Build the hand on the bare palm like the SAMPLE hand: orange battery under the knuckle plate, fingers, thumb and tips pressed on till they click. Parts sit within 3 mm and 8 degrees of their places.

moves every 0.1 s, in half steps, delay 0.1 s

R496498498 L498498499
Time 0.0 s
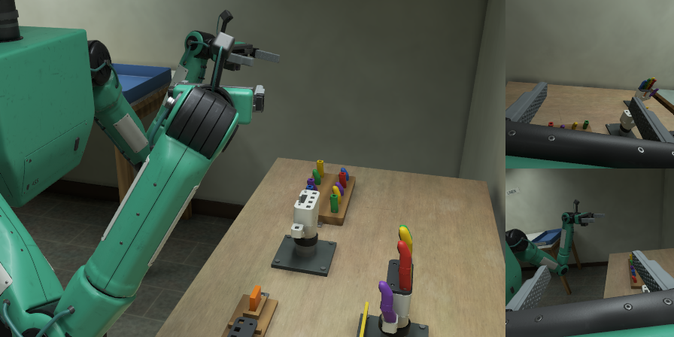C523 R490555471506507600600504494110e435628406 L511572604581506441442490419110e424651632

B499503498
B496511493
B493522487
B489533481
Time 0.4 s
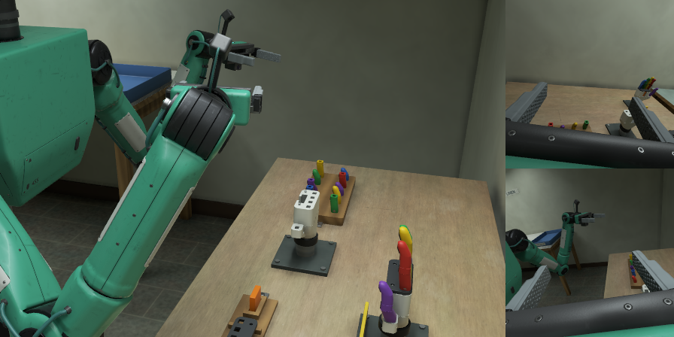C523 R489555472508507599600504492110e433628409 L512572605579507440440490420110e426651635

B486542475
L497500505 B484550470
B483556467
B481561464
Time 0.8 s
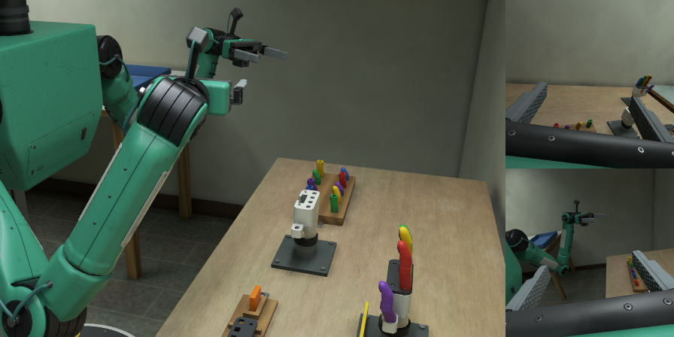C523 R482555484516507598599504483110e421628426 L517572614574507433434490426110e434651652

B481563463
B481563462
B481562463
B482558466
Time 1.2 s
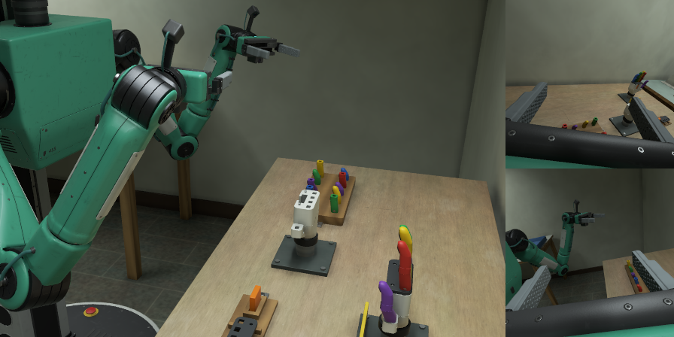C523 R476555501527507596596504472110e409628449 L525572626566507425426490434110e446651672

B484551470
B486543474
B489535479
R496500495 B492525485
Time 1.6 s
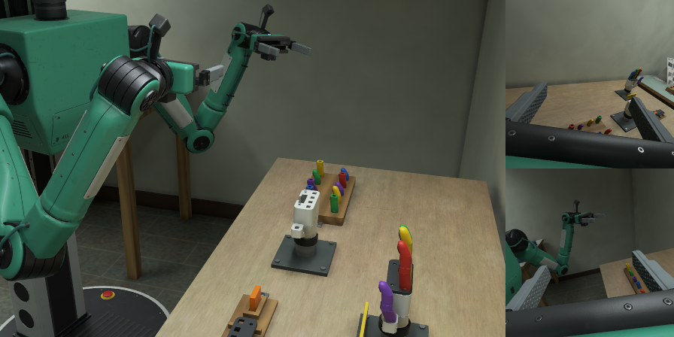C523 R473555513535507593593504465110e401628466 L532572634560506420421490440110e457651686

B495514492
hold
hold
hold
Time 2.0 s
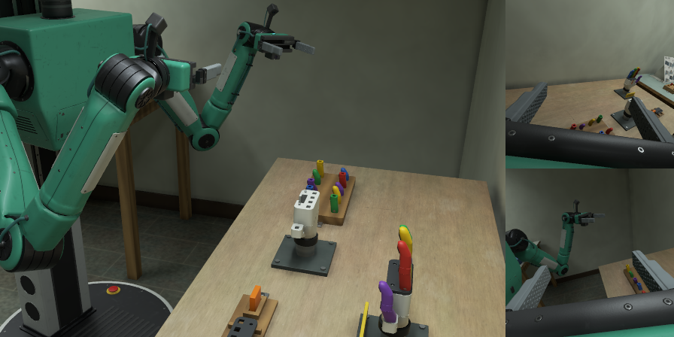C523 R472555514536507593593504463110e400628470 L533572635559507419420490441110e459651688

hold
hold
hold
hold
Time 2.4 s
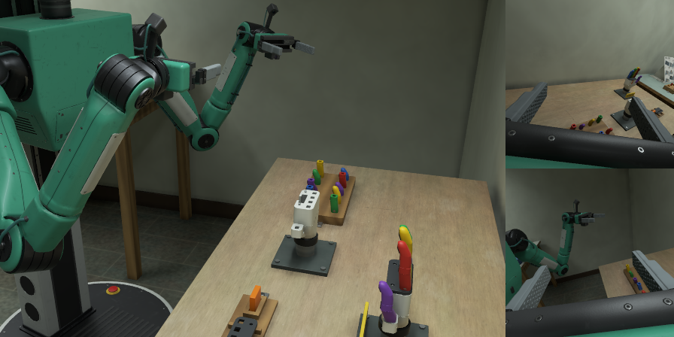C523 R472555515536507593593504463110e400628470 L533572635559506419420490441110e459651688

hold
R508520486497512505460 L507518479509510500460
R519546469493526512460 L517540459518522500460
R527566453492536516460 L527558442527532501460
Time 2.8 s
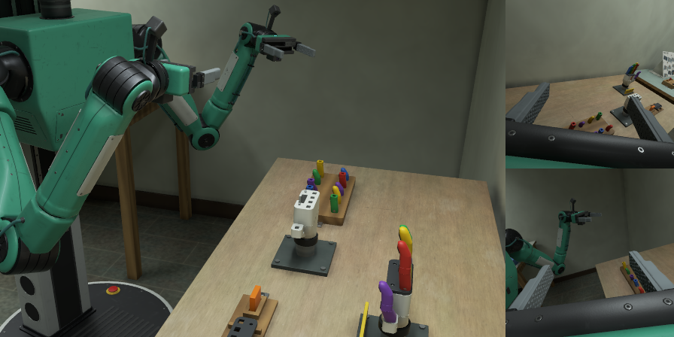C523 R476562510547512587587508452070e396630468 L536578629550514414414495449072e460650689

R532578444488544518478 L530568432531538501460
R536584442487546520500e439516483 L530574430533540502470e552462512
R534586441489548521500e445514489 L532576431535540503500e561458505
R535586439489548521500e450510492 L534574432535540503500e567452497
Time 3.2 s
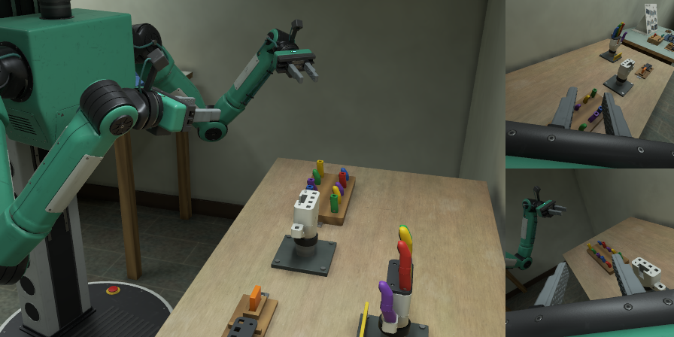C523 R483578499568526568567514427058e383633465 L542593615526534410404502473034e470642692

R533584438486548522500e457506491 L531574433533540502500e570452488
R530586439486546522500e467504494 L532574436533540502500e573454473
R528586438487546520500e474506498 L532574436533540502500e577454457
R529584436487548520500e483508502 L533570438533542502500e577454441
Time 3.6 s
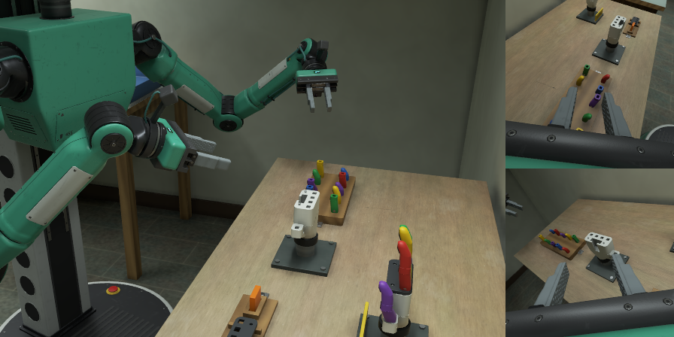C523 R491599484582545534532514406058e375634463 L550611599495558419400503508034e485632687

R527584437489548521500e494508506 L531568442533540502500e572458429
R525584436489548521500e504510509 L528562447525528500500e554472433
R523584435486548522500e516510513 L524556454516516500500e533488443
R520578441486548522500 L522548464507508499500
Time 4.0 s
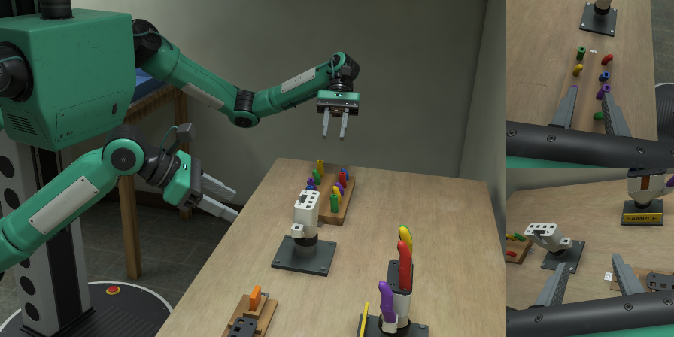C523 R496615472581558505500509400058e375636465 L556624589481570431404500527034e497626674

R520572445487546520500 L518538471
R521568448490534515500 L509522482
R521564452494522511500 L501506494
R516554461
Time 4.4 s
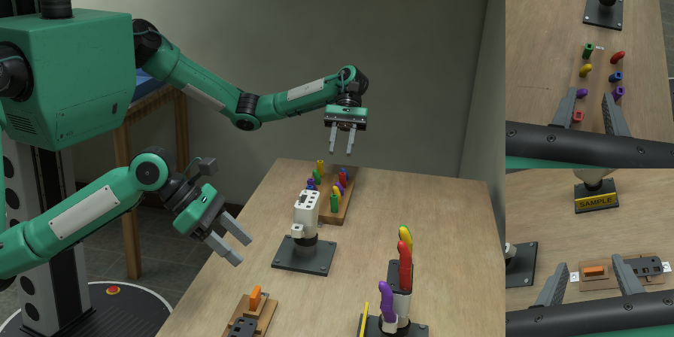C523 R501631461572567481474501404058e379638468 L559629585480570432404500528034e498627670

R512540470
R507522483
hold
hold
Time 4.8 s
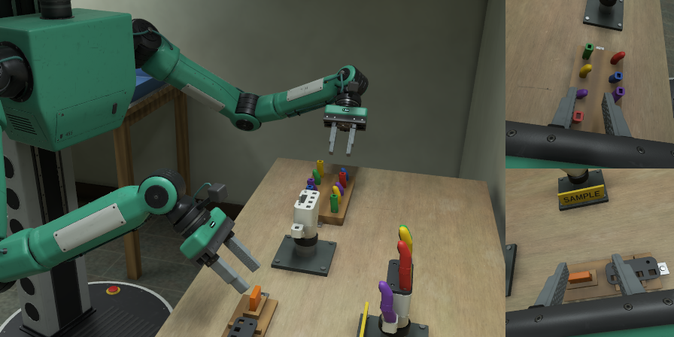C523 R504637456571567480473500404058e379639469 L559629585480570432404500528034e498627670

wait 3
R497496501 L497496501
hold
R496496500 L497496501
hold
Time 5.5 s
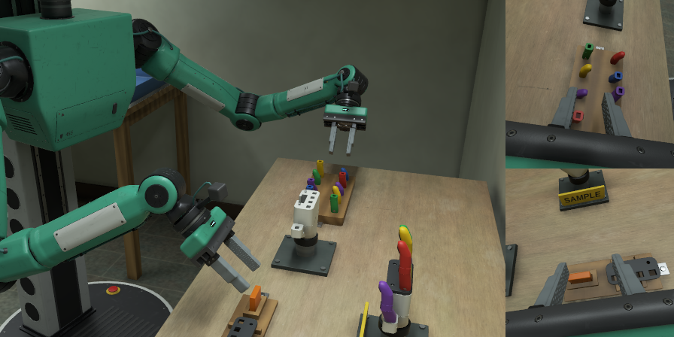C523 R503636457571567480473500404058e379639469 L559629585480570432404500528034e498627670

hold
hold
R508514511
R517528523498502499500
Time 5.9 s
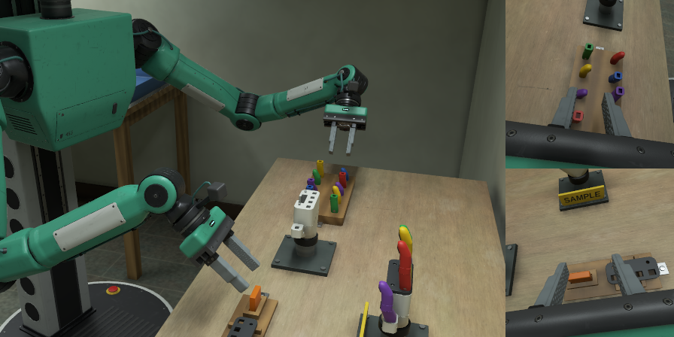C523 R504637457571567480473500404058e379639469 L559629585480570432404500528034e498627670

R521540529
R516542525
R509536514
R502526505
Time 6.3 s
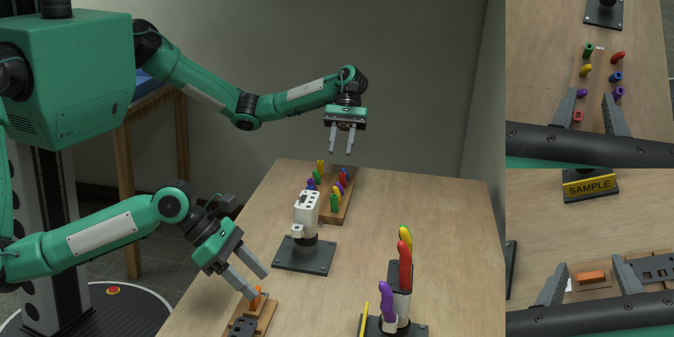C523 R508647462571567479472500404058e381643474 L559629585480570432404500528034e498627670

R497514501
hold
hold
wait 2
R498498499500500500475
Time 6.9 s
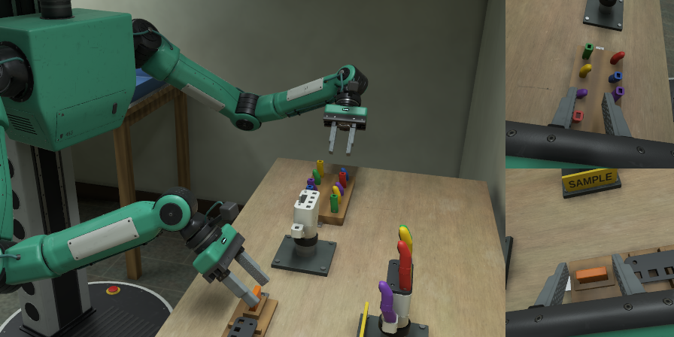C523 R508648462571567479472500404058e380643474 L559629585480570432404500528034e498627670

hold
hold
hold
R499494502
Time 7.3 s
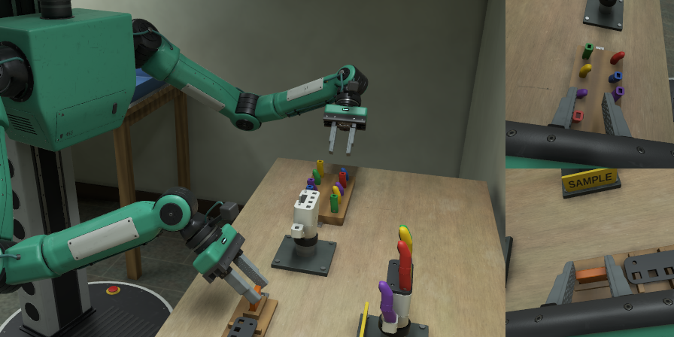C523 R508648462571567479472500404039e380643474 L559629585480570432404500528034e498627670

R499480502500500500493
R499460502500500500504
R500436504
R501420514
